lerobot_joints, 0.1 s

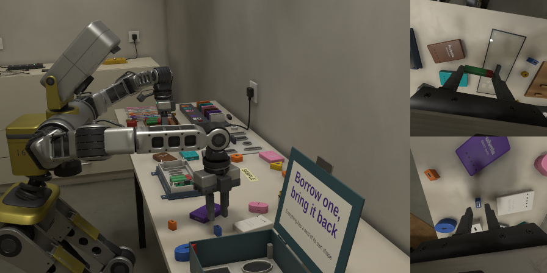R joints 117 48 -122 64 -69 88 -110, 529 -397 860, 0 0 -100, 86 51 0, 28. L joints 105 66 -82 123 107 -105 69, 341 256 893, 0 0 -100, -16 99 0, 64. Torso joints 230. Base. Camera 516 -1533 1430, -1 95 -30, 100 0 -3
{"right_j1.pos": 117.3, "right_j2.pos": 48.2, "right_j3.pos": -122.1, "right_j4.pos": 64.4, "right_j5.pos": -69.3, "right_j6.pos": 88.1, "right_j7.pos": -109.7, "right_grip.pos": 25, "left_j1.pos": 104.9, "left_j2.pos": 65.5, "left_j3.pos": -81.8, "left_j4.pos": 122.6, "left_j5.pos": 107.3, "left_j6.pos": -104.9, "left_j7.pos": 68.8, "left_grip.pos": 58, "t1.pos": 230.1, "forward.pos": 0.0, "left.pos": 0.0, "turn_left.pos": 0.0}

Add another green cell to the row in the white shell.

{"right_j1.pos": 117.3, "right_j2.pos": 48.2, "right_j3.pos": -122.1, "right_j4.pos": 64.3, "right_j5.pos": -69.2, "right_j6.pos": 88.1, "right_j7.pos": -109.7, "right_grip.pos": 25, "left_j1.pos": 103.0, "left_j2.pos": 52.3, "left_j3.pos": -80.6, "left_j4.pos": 119.3, "left_j5.pos": 107.1, "left_j6.pos": -102.8, "left_j7.pos": 59.7, "left_grip.pos": 45, "t1.pos": 230.0, "forward.pos": 0.0, "left.pos": 0.0, "turn_left.pos": 0.0}
